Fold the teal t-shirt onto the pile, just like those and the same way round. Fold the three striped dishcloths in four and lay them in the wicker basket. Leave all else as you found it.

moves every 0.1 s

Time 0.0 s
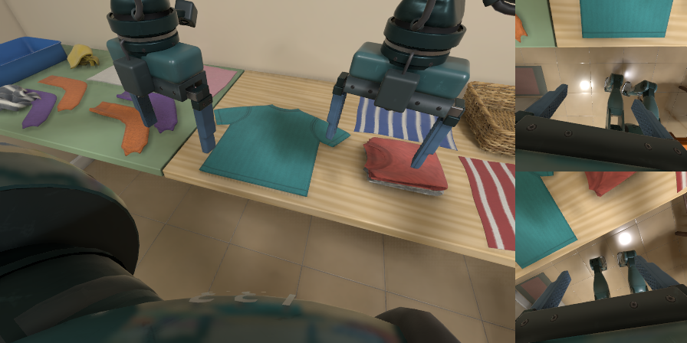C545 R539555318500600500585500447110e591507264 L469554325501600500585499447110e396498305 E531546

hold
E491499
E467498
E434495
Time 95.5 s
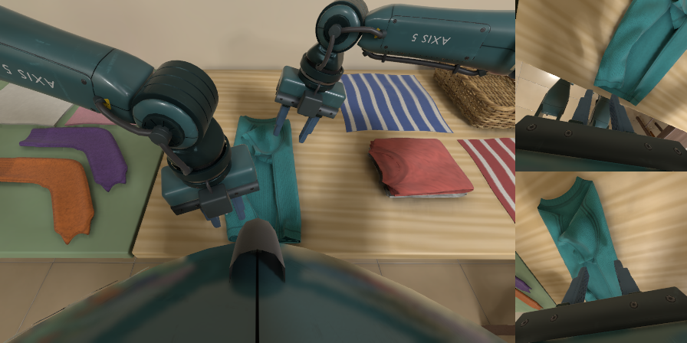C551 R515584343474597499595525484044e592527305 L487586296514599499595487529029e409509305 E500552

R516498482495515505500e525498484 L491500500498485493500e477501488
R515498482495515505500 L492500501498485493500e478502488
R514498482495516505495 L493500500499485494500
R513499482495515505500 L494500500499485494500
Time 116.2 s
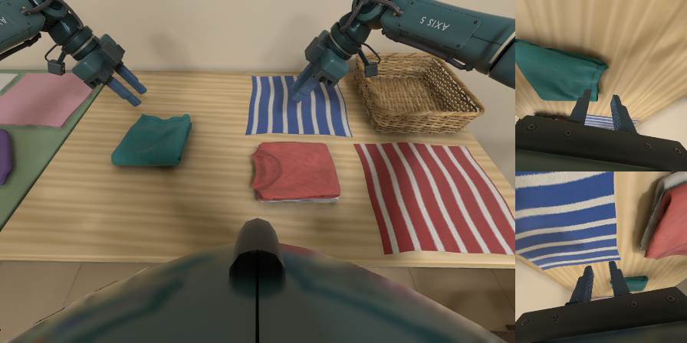C551 R521580373448585508497508400028e590534307 L429585379545589504505493600035e395534302 E500552

R533483471499500496500 L507502498496500510500
R535484469499500495500 L507501497496500510500
R536485469499499495500 L506501497496500510505
R536487469499499496500 L506501497496500510500
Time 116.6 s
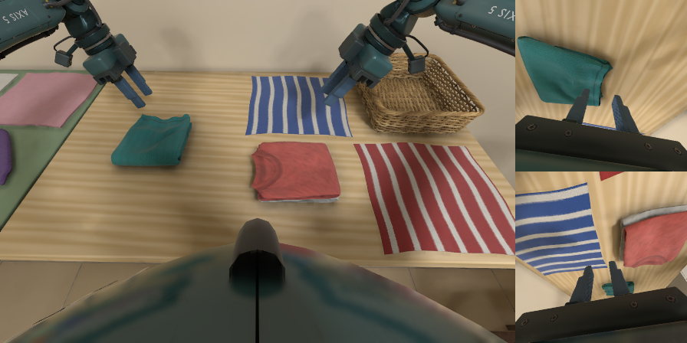C551 R536573360454589508498508400028e605529297 L432586378531595499506499600040e399531305 E500552

R537490470499500496500 L506502497496500510500
R538493471499500496500 L506502497496500510500
R538496471499500496500 L506502497496500510500
R538497471499500496500 L506505497496500510500
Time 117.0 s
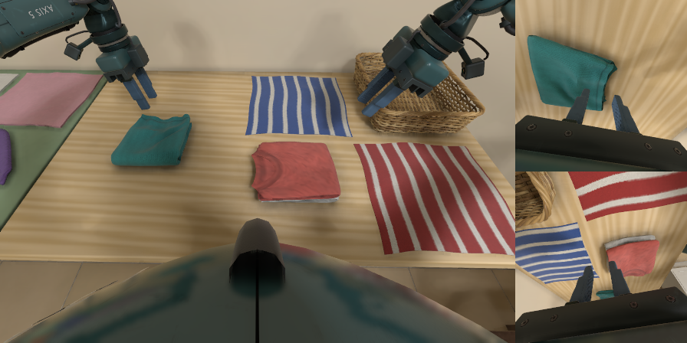C551 R552570348460591508498508400028e617528284 L435587376517598493505506600040e405529308 E500552

R539497471499500496500e522498467 L506508497496500510503
R539497471499500496500e520498466 L506513496496501510500
R539498472498500497500 L505516496496501509500
R540498472499500497500 L503515497497501507500
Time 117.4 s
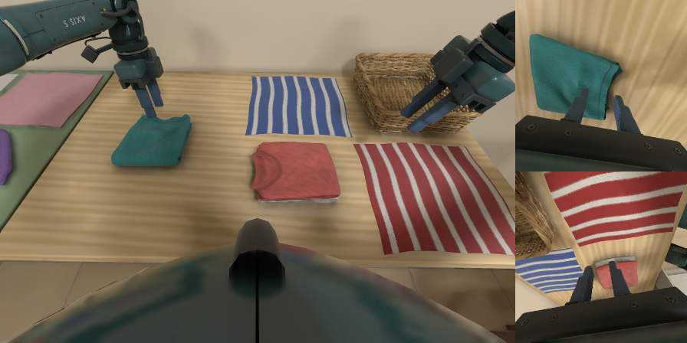C551 R569570335464593507498506400028e626528269 L437593375504599487505512599043e411530311 E500552

R540498472499500497500 L502511498498501505500
R541498472499500496500 L502505498499500503500
R541499473499500496500
R542499473499500496500 L500500500
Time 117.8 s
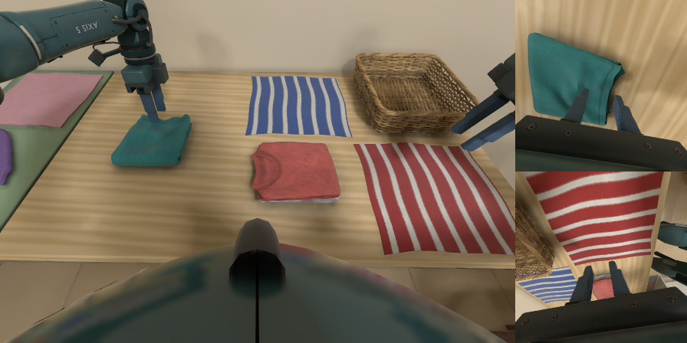C551 R586569323469595506498506400028e631530253 L437595374500599486505514599043e414531312 E500552

R541499474499500497500
R538500477499500497500
R533501480499500497500
R525500485
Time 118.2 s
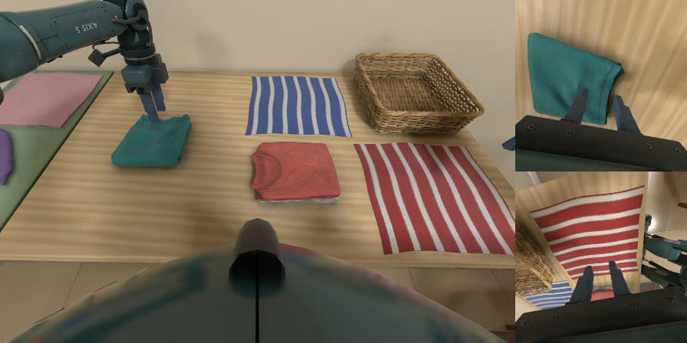C551 R601569314473596506498505400028e632532240 L437595374500599486505514599043e414531312 E500552

R517500490500500498500
R509500495
hold
hold
hold
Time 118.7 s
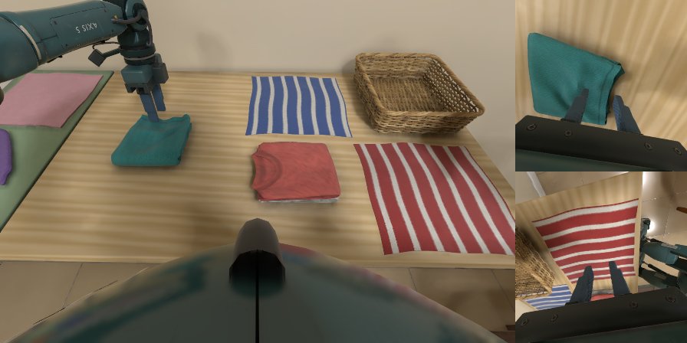C551 R605569312474596506498506400028e632533236 L437595374500599486505514599043e414531312 E500552

L500503500
L501506500
L501508501
L501508501
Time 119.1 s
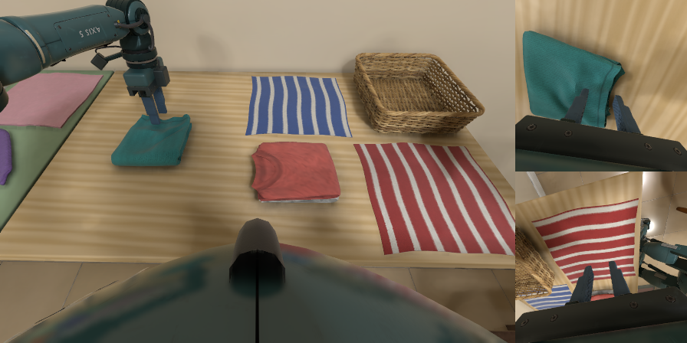C551 R605569312474596506498506400028e632533237 L437597375500599486505514599043e414532312 E500552

L502509500
L502508500
hold
hold
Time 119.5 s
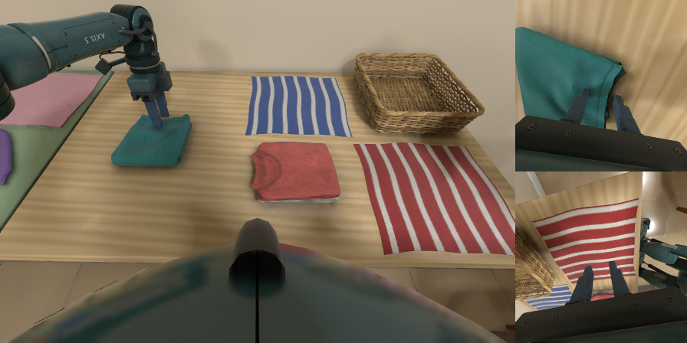C551 R605569312474596506498506400028e632533237 L438600375500599486505514599043e415533312 E500552

L500500500
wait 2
L500502500
L500505500
L500506500
L500506500
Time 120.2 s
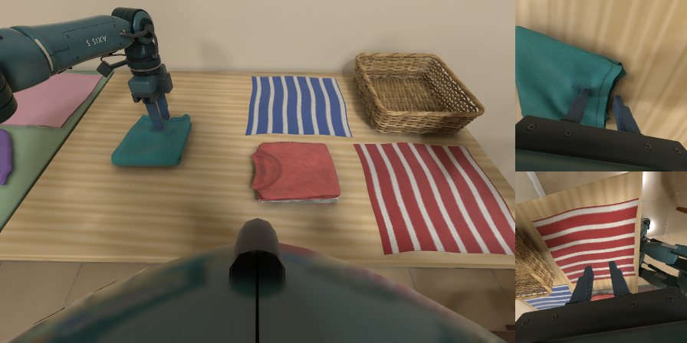C551 R605569312474596506498506400028e632533237 L438601375500599486505514599043e415534312 E500552

L500504500
L500503500
L500503500
L500504500
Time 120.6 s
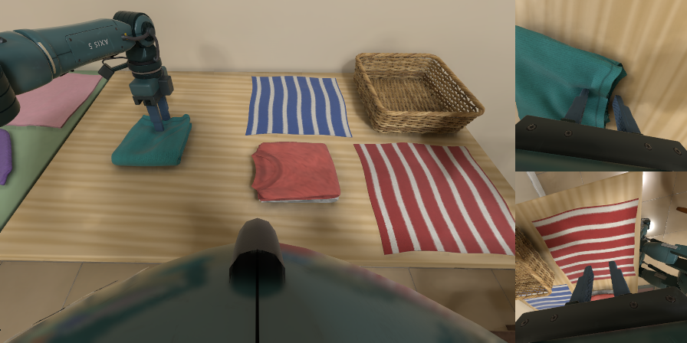C551 R605569312474596506498506400028e632533237 L438602375500599486505514599043e415535312 E500552

hold
hold
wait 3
L500503499499500500496
L500503498
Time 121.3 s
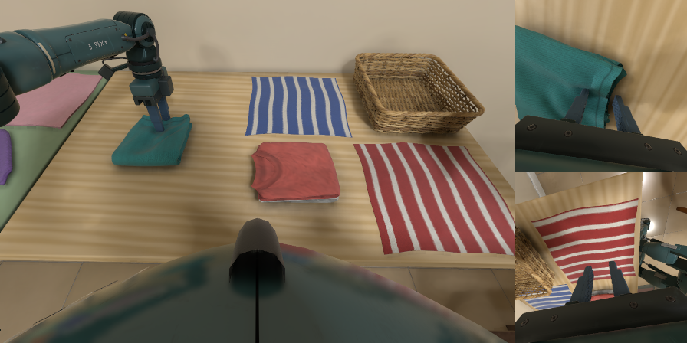C551 R605569312474596506498506400028e632533237 L438603375500599487505513599040e415535312 E500552

L500503497500500500494
L500503496
L500503496499500500493
R500500500 L500502496
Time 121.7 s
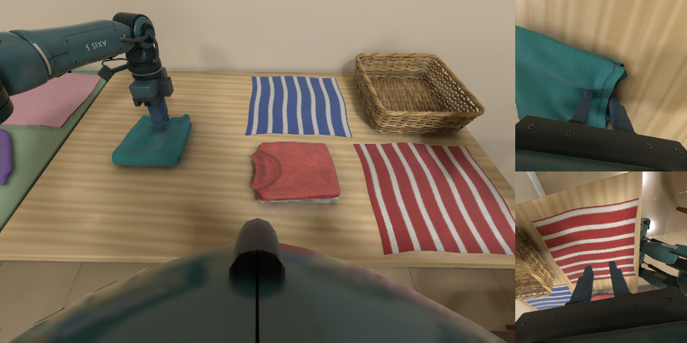C551 R605569312474596506498506400028e632533237 L438603374500599487505513599028e414535312 E500552

L500502496499500500496
L499503496
L499503497500500500496
L499503497
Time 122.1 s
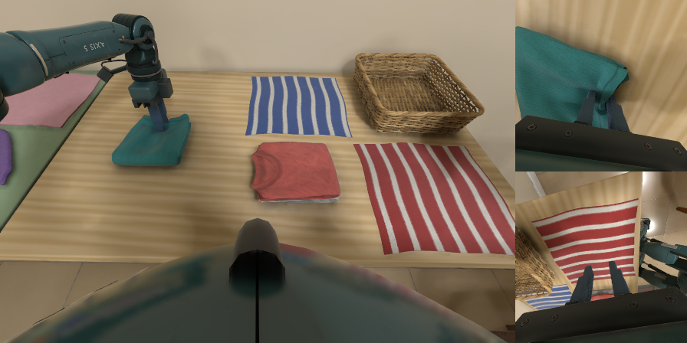C551 R605569312474596506498506400028e632533237 L438603373500599487505513599020e412534311 E500552

L500503497499500500495
L500503497
L500503498500500500496
L500503497
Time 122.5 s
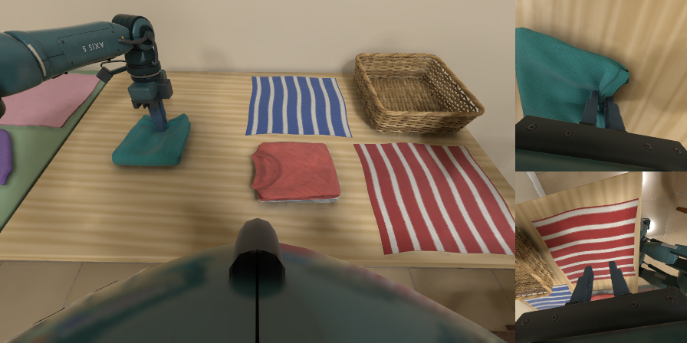C551 R605569312474596506498506400028e632533237 L438603372500599486505514599012e411534311 E500552

L499504497500500500497
L499503497
L500503497500500500497
L500504497
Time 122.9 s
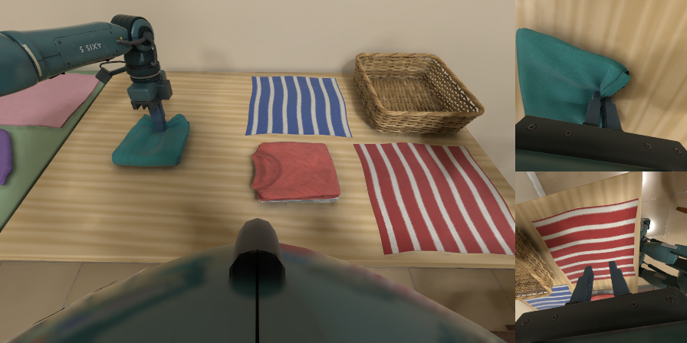C551 R605569312474596506498506400028e632533237 L438603371500599486505514599005e410534310 E500552

L499504497
L499503498
hold
L500503499500500500490
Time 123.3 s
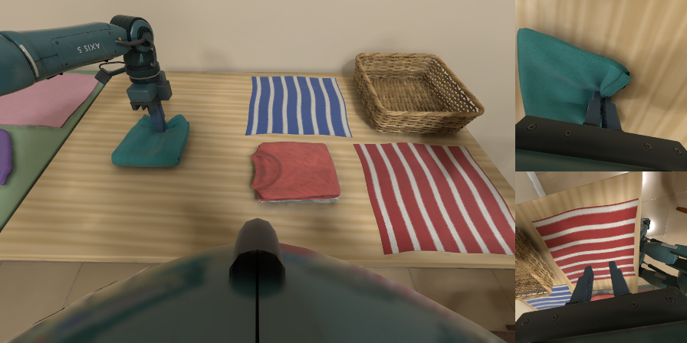C551 R605569312474596506498506400028e632533237 L438603370500599486505514599005e410534310 E500552

hold
L500504499
hold
L500503499
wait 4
L500499499
L500496498501500500500
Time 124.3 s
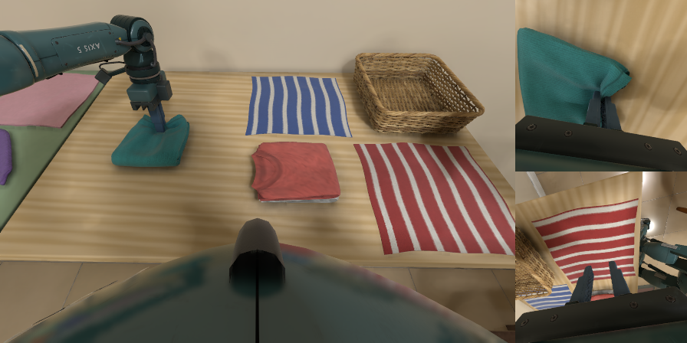C551 R605569312474596506498506400028e632533237 L438602370499599486505514599004e409533310 E500552

L500492498503500499500
L499487498504500499500
L500485497504500500500
L500486496503500500500
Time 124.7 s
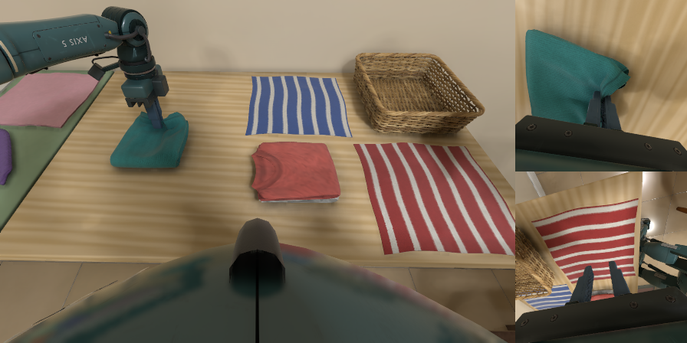C551 R605569312474596506498506400028e632533237 L438598369500600491505509599004e405530308 E500552

L500486496503500500500
L499486496503500500500
L500486495
L500486494502500500500
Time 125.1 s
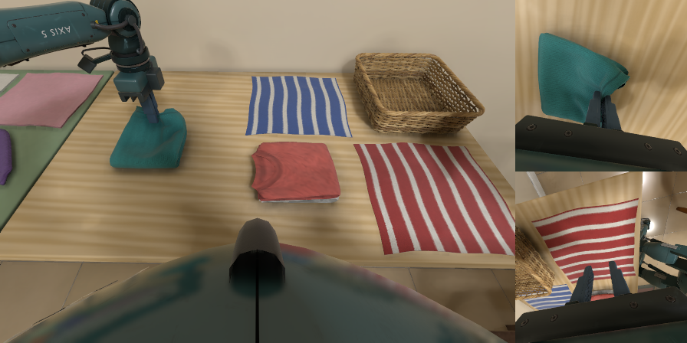C551 R605569312474596506498506400028e632533237 L438592367500600495505505600004e401527305 E500552

L500487493503500500500
L499487493503500500500
L500490493502500500500
L500493495
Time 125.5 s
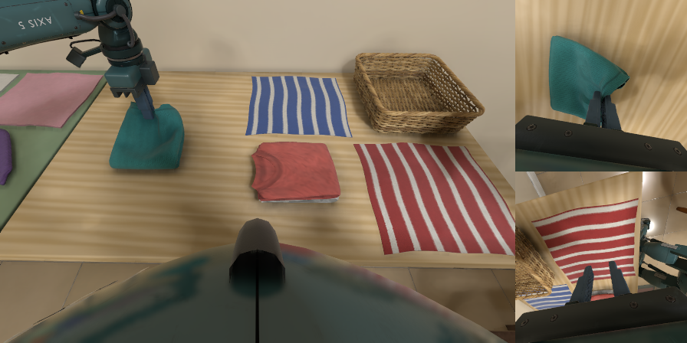C551 R605569312474596506498506400028e632533237 L438587364500600499505501600004e397524302 E500552

L500496498501500500500
hold
L500500500
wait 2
L499497498
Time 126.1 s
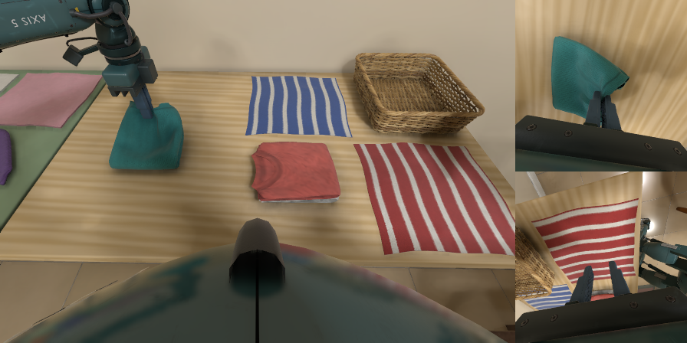C551 R605569312474596506498506400028e632533237 L438586363500600500505500600004e396524302 E500552

L499494495500501500500
L499490492500502500500
L499488491500502500500
L499485489500503500500
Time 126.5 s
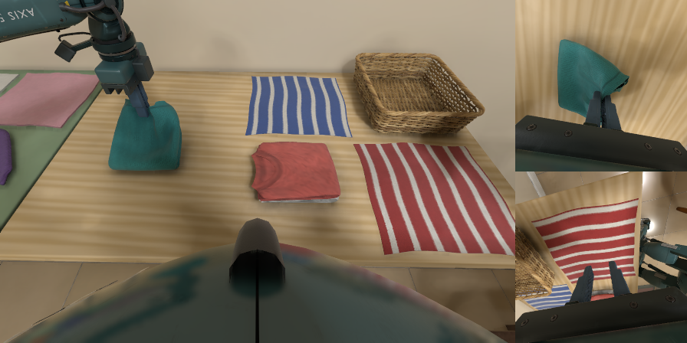C551 R605569312474596506498506400028e632533236 L437582360500600500507500600004e394522300 E500552

L499483487500504500500
L500480485500504500500
L501479484500504500500
L504478484500505500500
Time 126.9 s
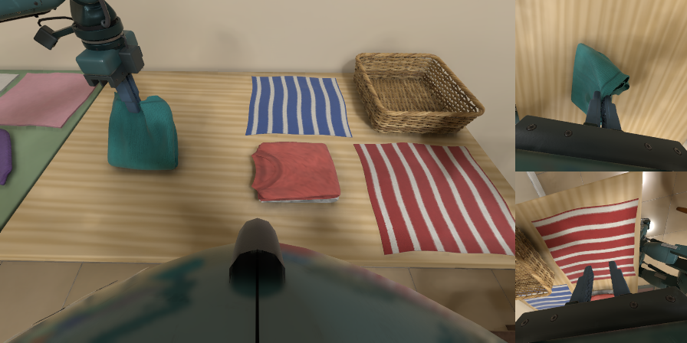C551 R605569312474596506498506400028e632533236 L437574354500600500513500599004e390519296 E500552

L506478485500506500500
L509479487500507500500
L511481489500508499500e501488497
L517481490500510499500e504489500
